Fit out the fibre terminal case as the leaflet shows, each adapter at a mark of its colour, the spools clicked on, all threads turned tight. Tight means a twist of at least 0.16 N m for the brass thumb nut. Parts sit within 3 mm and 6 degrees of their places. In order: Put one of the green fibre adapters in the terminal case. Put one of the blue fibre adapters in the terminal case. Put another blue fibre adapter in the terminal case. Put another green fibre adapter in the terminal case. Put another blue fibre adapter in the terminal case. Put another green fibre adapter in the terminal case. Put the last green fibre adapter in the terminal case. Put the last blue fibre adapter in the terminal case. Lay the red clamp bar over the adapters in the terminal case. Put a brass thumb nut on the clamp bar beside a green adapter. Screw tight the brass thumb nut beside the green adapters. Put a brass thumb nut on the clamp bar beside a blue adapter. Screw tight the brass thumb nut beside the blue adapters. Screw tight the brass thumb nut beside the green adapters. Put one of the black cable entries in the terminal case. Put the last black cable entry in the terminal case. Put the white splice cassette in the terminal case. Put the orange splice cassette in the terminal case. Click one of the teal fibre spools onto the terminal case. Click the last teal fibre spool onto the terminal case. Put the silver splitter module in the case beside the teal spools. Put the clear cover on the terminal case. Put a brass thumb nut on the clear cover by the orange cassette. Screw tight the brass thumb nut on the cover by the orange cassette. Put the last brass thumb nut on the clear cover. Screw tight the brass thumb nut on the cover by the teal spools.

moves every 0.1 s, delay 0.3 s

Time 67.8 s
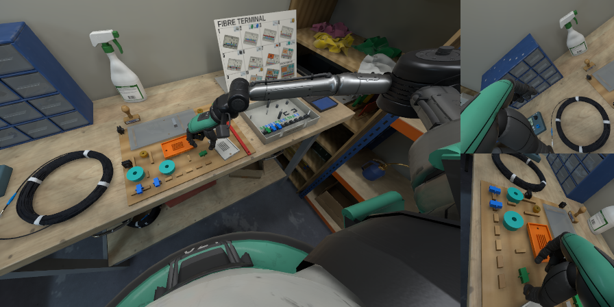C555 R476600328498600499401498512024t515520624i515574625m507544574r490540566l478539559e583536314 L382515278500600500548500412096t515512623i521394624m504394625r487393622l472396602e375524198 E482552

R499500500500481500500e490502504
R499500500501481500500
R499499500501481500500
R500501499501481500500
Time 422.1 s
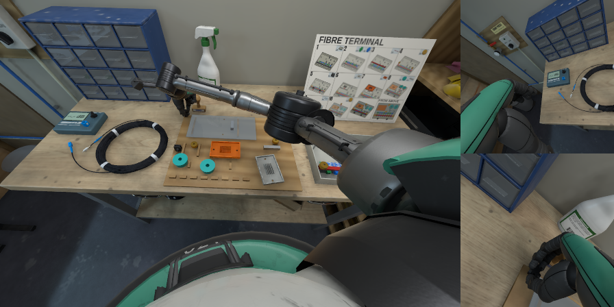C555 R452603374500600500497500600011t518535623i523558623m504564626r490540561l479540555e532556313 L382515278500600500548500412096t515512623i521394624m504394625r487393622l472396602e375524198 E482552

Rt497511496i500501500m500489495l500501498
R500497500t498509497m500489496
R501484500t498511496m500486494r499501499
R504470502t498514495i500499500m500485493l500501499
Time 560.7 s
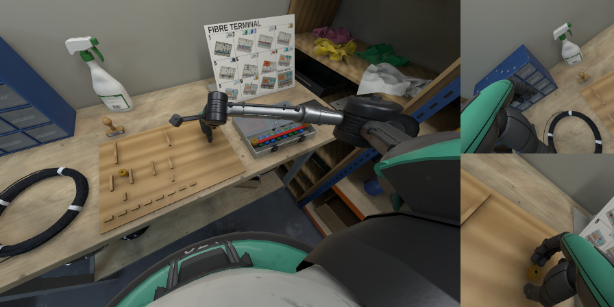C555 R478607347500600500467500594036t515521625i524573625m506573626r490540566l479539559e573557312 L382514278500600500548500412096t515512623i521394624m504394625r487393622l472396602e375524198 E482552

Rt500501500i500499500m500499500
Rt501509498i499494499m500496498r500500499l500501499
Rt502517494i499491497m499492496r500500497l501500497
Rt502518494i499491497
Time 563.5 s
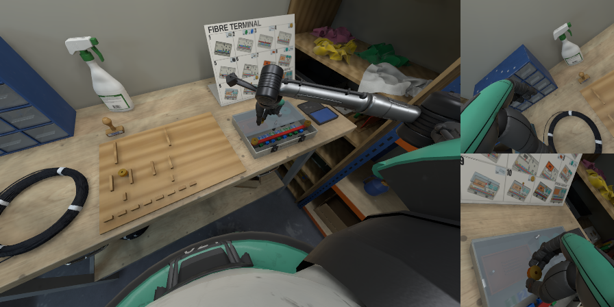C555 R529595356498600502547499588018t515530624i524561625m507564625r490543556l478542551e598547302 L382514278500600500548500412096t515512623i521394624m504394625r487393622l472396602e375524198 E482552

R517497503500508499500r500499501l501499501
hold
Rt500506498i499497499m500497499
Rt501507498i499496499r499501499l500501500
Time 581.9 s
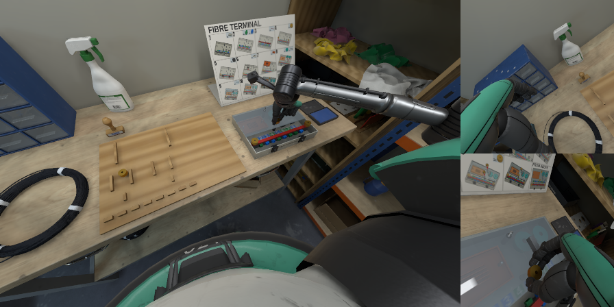C555 R543598359499600500562501579017t516531624i524562625m506565625r490543556l478542551e604545297 L382514278500600500548500412096t515512623i521394624m504394625r487393622l472396602e375524198 E482552

R501498498501445500500t500497500i500503500m500503500
R500498498501445501500t500496500i500504500m500503500
R500499499501447501500r500499501
R501499500501450502500t500497500i500503500r500500503l500500503
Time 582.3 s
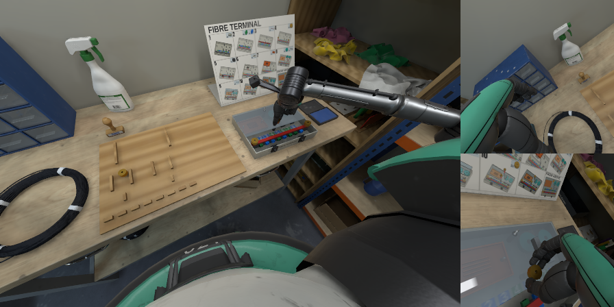C555 R543598360500600500534500594021t516529624i524565625m506567625r490543556l478542551e609542292 L382514278500600500548500412096t515512623i521394624m504394625r487393622l472396602e375524198 E482552

R501498501501455502500r500498505l500499504
R502498502501458501500t500498500l501498506
R502498502501459501500r500497504l500499503
R501499502501458501500r500498504
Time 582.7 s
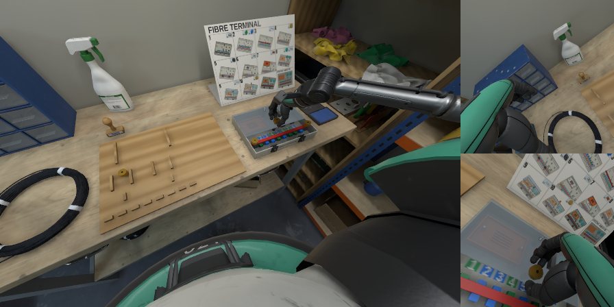C555 R543598359501600499460501592029t516526624i524569625m506570625r490542557l478542552e617535282 L382514278500600500548500412096t515512623i521394624m504394625r487393622l472396602e375524198 E482552

R500499501501457501500l500500502
R500500501501453501500e484512525
R501500501500448501500r500501502
R500499502500445500500
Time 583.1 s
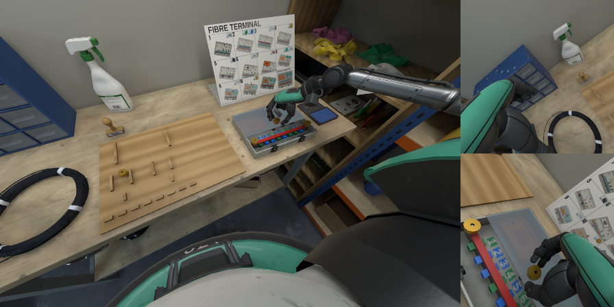C555 R544598359501600500419501559031t515524624i524570625m506570625r490540562l478540557e616535283 L382514278500600500548500412096t515512623i521394624m504394625r487393622l472396602e375524198 E482552

R500500501500444500500l500499501
R500501501500444500500
R500500501500448499500t500502500i500498500m500497500l501499501e461506533
R500500501500467499500t500504500i500496500m500495500
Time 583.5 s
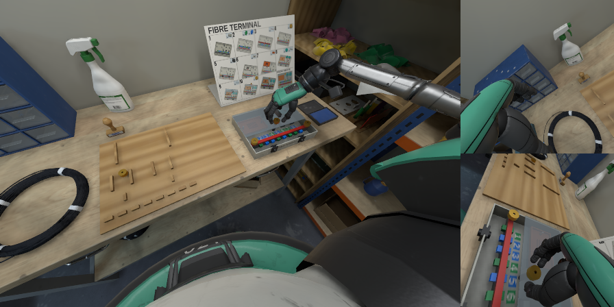C555 R544598359500600500400500493031t515524624i524570625m506570625r490540565l478540558e607542294 L382514278500600500548500412096t515512623i521394624m504394625r487393622l472396602e375524198 E482552

Ri500496500
R502501499t499503500i500496500m500496500
R501501499500504499500t499503500i500496500m500497500
R500501499500523499500t500506499m500497499r500500499l500500499
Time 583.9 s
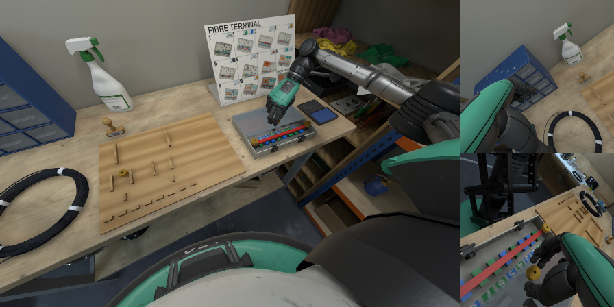C555 R544598359499600500433499426027t516526624i524568625m506568625r490540566l479539560e593545306 L382515278500600500548500412096t515512623i521394624m504394625r487393622l472396602e375524198 E482552

R500500500500543499500t502516495i499493498m500492497r500500497l500500498
R501499499500553500500t502518494i498493497m500492496l501500497
R501499499500555501500t502512496i498495498m500494497r500500497
R500499499500555501500t502513497i498493498m499492498r500500497l501501497
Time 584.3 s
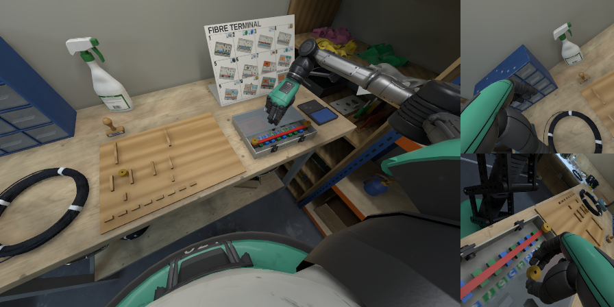C555 R544598359500600500431500428020t515529624i524564625m506565625r490540566l479539560e595545305 L382514278500600500548500412096t515512623i521394624m504394625r487393622l472396602e375524198 E482552

R499498499500554501500t502513496i499492498m499491497r500500497
R499498499500550501500t502515496i499491498r500500497l500500498
R499499499500546501500t502513496i499492498m500493497r500500497l500500498
R498499498500543500500t502510497i499494498m501494498l500500498
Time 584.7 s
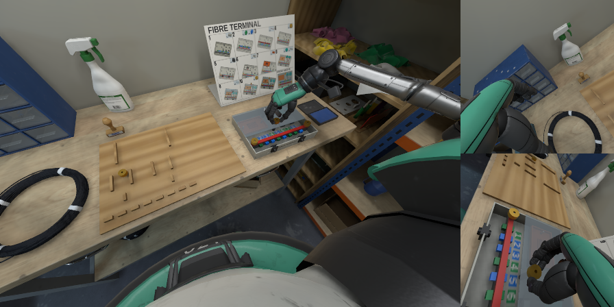C555 R544599359501600500400501503016t515532623i523564625m506563624r490540562l479539556e610541291 L382514278500600500548500412096t515512623i521394624m504394625r487393622l472396602e375524198 E482552

R498499498500541500500t502509498i499496499m501495499r500501498l500501498
R498499498500540500500t502506499i499497499m500496499r500501498l500501498
R498500498499543500500t502506499
R498500499499547500500t502504499i499498499m500496498r499501499l500501499
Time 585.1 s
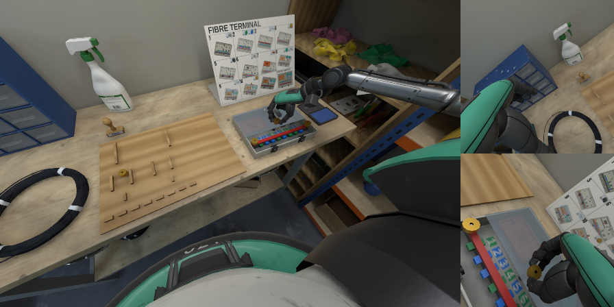C555 R544599359500600500419501559016t514532624i524563625m505563625r491540559l479540554e616535282 L382514278500600500548500412096t515512623i521394624m504394625r487393622l472396602e375524198 E482552

R498500499500551499500t502502499m500497498r499502500l500501500e488511521
R498500500500553499500i500498500m500497499l500500501
R499500501500554499500t502503499i500496499m500495499r500501501
R499500501500555498500t502508498i499494498m500494498
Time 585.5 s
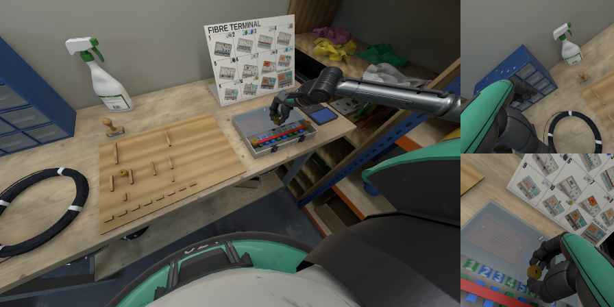C555 R544598359500600499467501595017t514531624i524563625m506564626r491541557l479541552e616536283 L382514278500600500548500412096t515512623i521394624m504394625r487393622l472396602e375524198 E482552

R499499500500544498500t501504499i499498499m500497499
R499499500500524499500t499500500i500501500m500501500r500500499l500500499
R499499500500496500500t500499500i500502500m500502500
R500499499500469500500t500498500i500503500m500503500
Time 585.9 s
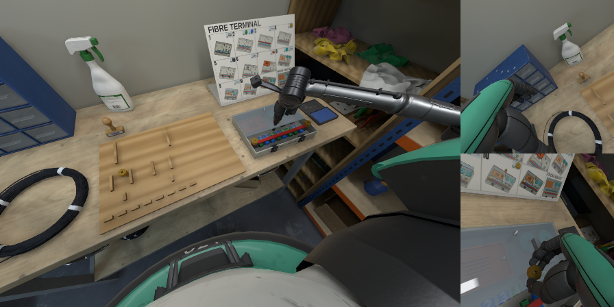C555 R544598360499600500550500587017t514531624i524563625m506563625r490542558l478541552e606543295 L382514278500600500548500412096t515512623i521394624m504394625r487393622l472396602e375524198 E482552

R500499498500451500500t501498500i500503500m500503500
R500498498500445500500t500497500i500504501m500502500
R500498498501446501500t500496500i500503500m500503500r500499502l501500502
R501498499501448502500t501496500l501498503
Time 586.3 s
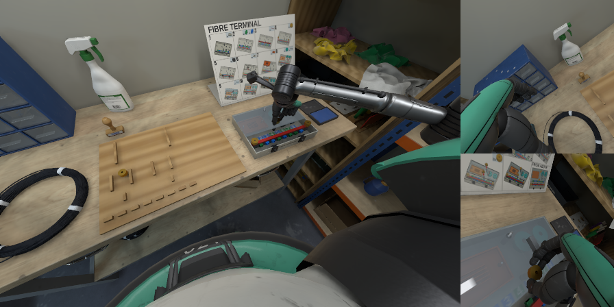C556 R543598360499600500558500582020t514530624i524564625m506566625r490542557l478541552e606543295 L382514278500600500548500412096t515512623i521394624m504394625r487393622l472396602e375524198 E482552

R501499500501451502500i500501500r500499506l501499505
R501498501501455502500r500499505
R502498502501458501500r500499504l500500503
R502498502501459501500r500500502
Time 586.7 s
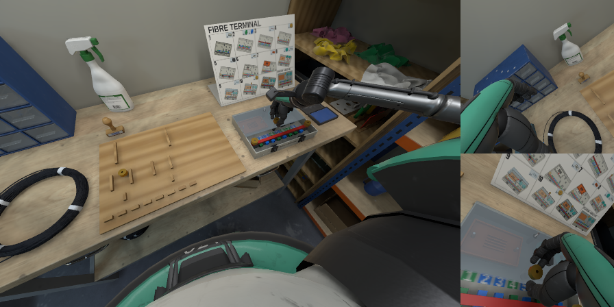C555 R543598359501600499476501597028t514525624i524569625m506569625r490541558l479540553e616535283 L382514278500600500548500412096t515512623i521394624m504394625r487393622l472396602e375524198 E482552

R501499502501459501500t500499501r500500502l500500502
R500500501501457501500r500500502
R501500501500452501500r500500502l500500502
R501500501500448501500e478516530
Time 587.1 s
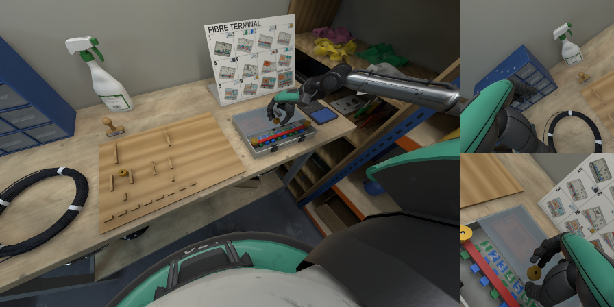C555 R544598359501600500424501565030t515524624i524569625m506570625r490540564l479539557e617534282 L382514278500600500548500412096t515512623i521394624m504394625r487393622l472396602e375524198 E482552

R500500501500445501500
R500500501501444500500
R500500501500444499500i500501500e460511538
R500500501500448499500
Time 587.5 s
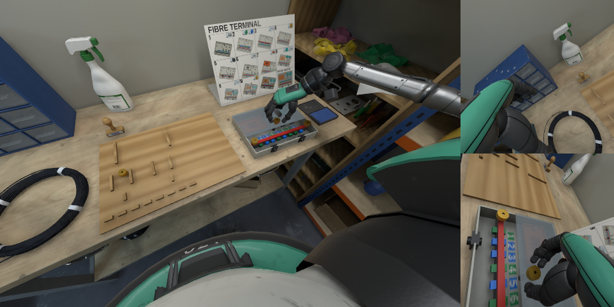C555 R544598359500600500400500503031t515523625i524569625m506570625r490540566l478539559e610540290 L382514278500600500548500412096t515512623i521394624m504394625r487393622l472396602e375524198 E482552

R500499501500467499500
R501500500500487499500
hold
hold
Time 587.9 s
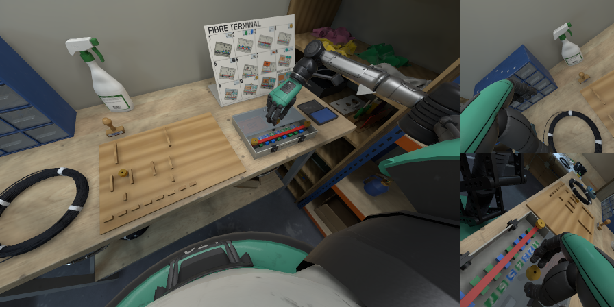C555 R544598359499600500427499432031t515523625i524570625m506570625r490541566l478539559e595545305 L382515278500600500548500412096t515512623i521394624m504394625r487393622l472396602e375524198 E482552

Rt500504500i500497500m501497500
R501501500t500506500i500495500m501495500
R501501500500501499500t500506500i500495500m500495500
R501501499500505499500t500502500i500498500m500498500
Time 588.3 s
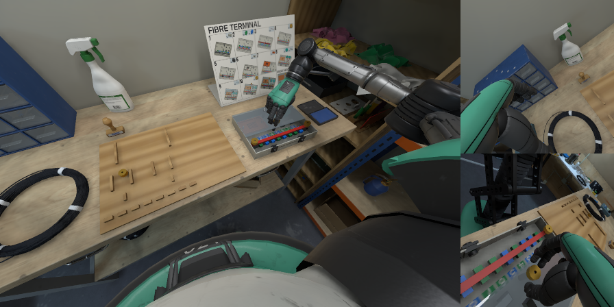C555 R544598359499600500435499424032t515523625i524570625m506570625r490541566l478539559e593545307 L382514278500600500548500412096t515512623i521394624m504394625r487393622l472396602e375524198 E482552

R500500499500523500500t501506498i499498499m500497498r500500499l501500499
R500500499500542500500t501513495i499495498m500494497r500500497l501500497
R501499499500553500500t502520493i499491497m499490496
R501499498500555501500t502521493i499490497m499489496r500500497
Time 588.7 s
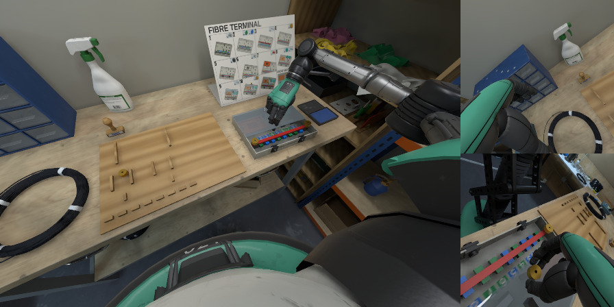C555 R544598359500600500433500426022t515529625i524566625m506566626r490541566l478539559e594545306 L382515278500600500548500412096t515512623i521394624m504394625r487393622l472396602e375524198 E482552

R500498498500555501500t503523492i499489497m499488496r500500497l500500498
R499498499500554501500l500500498
R499498499500550501500t504520493r500500497l501501498
R499498499500546501500t503518494i498492498m500489496r500500497l501501498
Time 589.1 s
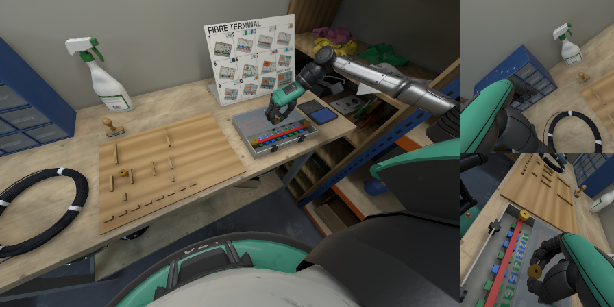C555 R544599359501600500401501484017t514532623i524564624m506564624r490540563l479539557e607542294 L382514278500600500548500412096t515512623i521394624m504394625r487393622l472396602e375524198 E482552

R499499499500542500500t503514495i498494498m500492497l500501498
R499499499500541500500t502511497i499495499m500493498r500501497l500500498
R499499499500541500500t502509498i499496499m500495498l500500498
R499500499499543500500t502508498m500494498l500501498
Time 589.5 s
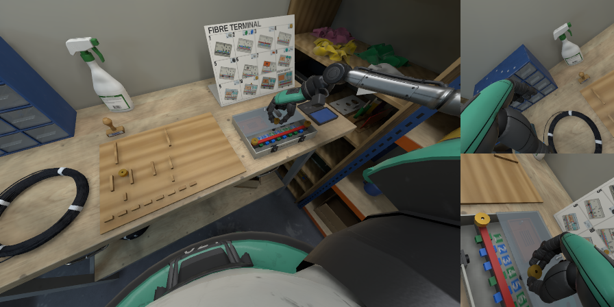C555 R544599359501600500411501546016t514533624i524563625m506564625r490540560l479540555e616535283 L382514278500600500548500412096t515512623i521394624m504394625r487393622l472396602e375524198 E482552

R499500499499546499500t502507498i499497499m500495498r499501499
R499500500500550499500t502505498e487513521
R500500500500553498500t501505499i500497499r499501499
R500500501500555498500t501506499i500496499m500493498r500501499
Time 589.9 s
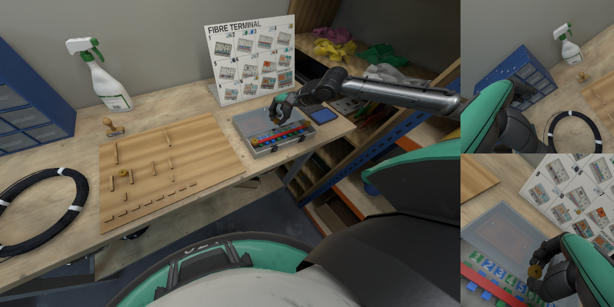C555 R544598359500600499460500592017t515532624i523564625m506565625r491541557l479541552e617534281 L382514278500600500548500412096t515512623i521394624m504394625r487393622l472396602e375524198 E482552

R501500501499555498500t501510497i499495498m500492497
R501500501499544498500t500505499i499498500m500496499e471517530
R501500500499523498500t500500499i500501500m500501500r500499500
R501499499500496499500i500502500m500502500
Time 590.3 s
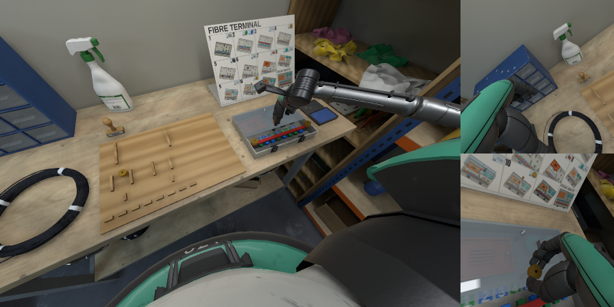C555 R543598359499600500523500597017t516532624i524564625m506565625r490542556l478542551e610541291 L382515278500600500548500412096t515512623i521394624m504394625r487393622l472396602e375524198 E482552

R501499498500469500500t500499499i500503500m500503500
R501499498500451500500t500499500i500503500m500503500
R501498498500445501500t499498500i500503500m500503500
R500498498501446501500t500497500i500503500
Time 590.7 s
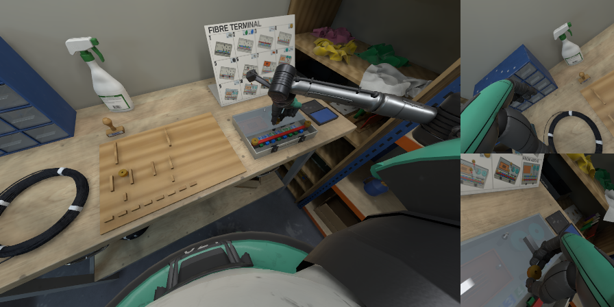C555 R544598359500600500566500576019t515530624i523564625m507565625r490542556l478542551e603545298 L382515278500600500548500412096t515512623i521394624m504394625r487393622l472396602e376524198 E482552

R500498499501448502500t500498500
R500499500501451501500t500497500i500501500r500500503l500499502
R501498501501455501500r500500504l500499504
R501498501501458502500
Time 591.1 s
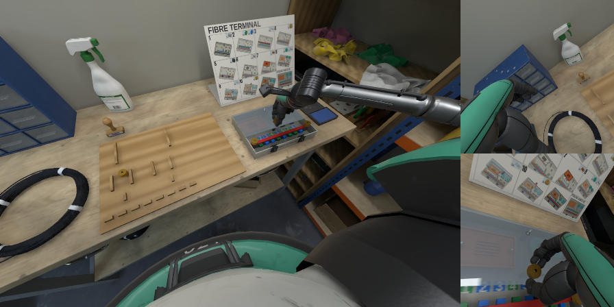C555 R544598359500600499505501600024t516529624i523568625m507569625r490541556l478542551e614537286 L382514278500600500548500412096t515512623i521394624m504394625r487393622l472396602e375524198 E482552

R502499502501459502500r500500502l501499502
R501499502502458501500t500499500r500500502l501499503
R500499502501457501500t500498500r500500503l501498503
R500499502500453501500t500498501r500501503
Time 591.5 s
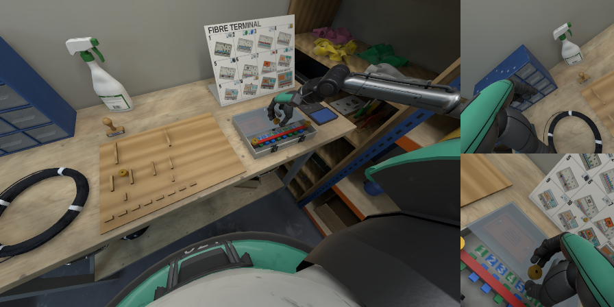C555 R544598359501600499436502577028t515526623i523569625m507570625r490541560l478540554e617534281 L382514278500600500548500412096t515512623i521394624m504394625r487393622l472396602e375524198 E482552

R500499502500448501500i500501500r500500502l500500502e479516529
R500500501501445501500r500500502
R500500501501445500500l500500501
R500500501500445499500l500500501e461512538
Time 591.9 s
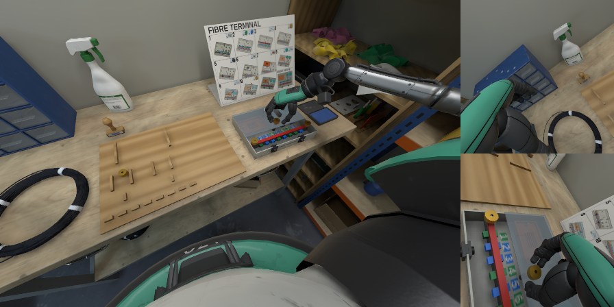C555 R544598359501600500403501524030t515524624i523569625m507570625r490541563l479539557e613538287 L382514278500600500548500412096t515512623i521394624m504394625r487393622l472396602e375524198 E482552

R500500501500447499500t500503500i500499500m500498500r500499502
R500500501500464499500t500505500i500497500m500495500
Rt500505500
Rt500505500i500497500m500496500
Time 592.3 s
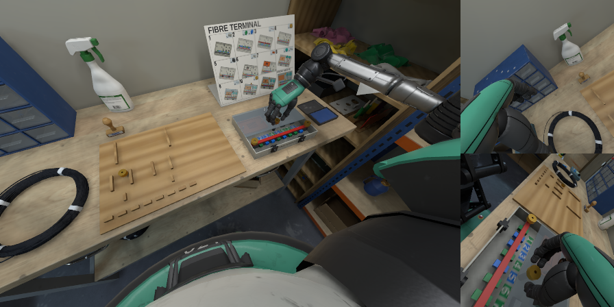C555 R544598359499600501414500449031t515523624i523570625m507570625r490541565l479539559e600544301 L382514278500600500548500412096t515512623i521394624m504394625r487393622l472396602e375524198 E482552

R501500499499503499500i500497500m499500500
R501501499499521499500i500497501
R500501499500541500500t500502499i500501500m500498499
R501499499500552500500t501510497i500498499m500494498r500500498l501500499e539488466
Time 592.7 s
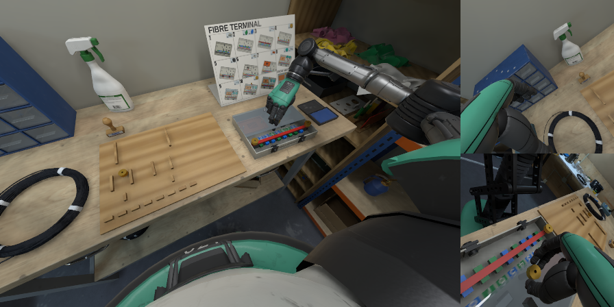C555 R544598359499600501434500424023t515529624i523567625m507566625r490540566l478539559e593545306 L382514278500600500548500412096t515512623i521394624m504394625r487393622l472396602e375524198 E482552

R501498498500555500500t501517495i499494498m500491497r500500497l501500497
R500499498500556501500t502517494i499492498m500491497
R499499498500555501500t503516495i499492498m500491497r500500497
R498498498500551501500t503515495r500500497l501501497
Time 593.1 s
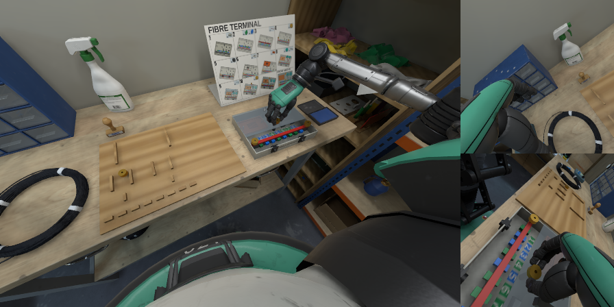C555 R544599359501600500407501463019t515531624i523566625m506565625r490540566l479539559e603543298 L382515278500600500548500412096t515512623i521394624m504394625r487393622l472396602e375524198 E482552

R498499498500546501500t503513496i499493498
R498499498500542501500t503512497i499495499m499493498r500500497
R498499498500541500500t503511497i499496499m499494498r500500497l500500498
R498499498500541500500t503510497l500500498
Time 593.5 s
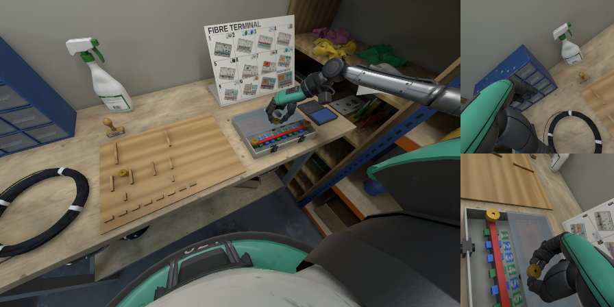C555 R544599359501600500407501538016t514533624i524565625m507564625r490540562l479539556e614537285 L382515278500600500548500412096t515512623i521394624m504394625r487393622l472396602e375524198 E482552

R497500498499543500500t503508498i500497499m500495498r500501497
R497500499500546500500t503507498l500501499
R498500500500550499500t502506498m500496498
R498500500500553499500r499501499e482517528
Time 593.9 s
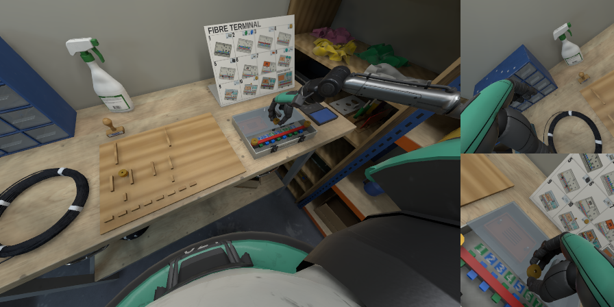C555 R544599359500600500445501583017t515532624i523565625m506564625r491540559l479540553e617534281 L382515278500600500548500412096t515512623i521394624m504394625r487393622l472396602e375524198 E482552

R498500501500554499500t502507498l500501499
R499499501500555499500t502510497i499495499m500494498r499501499
R499499501500546499500t501506498i499498499m500497499
R499499501500526498500t500501500i500501500m500500501r501500500l500499501
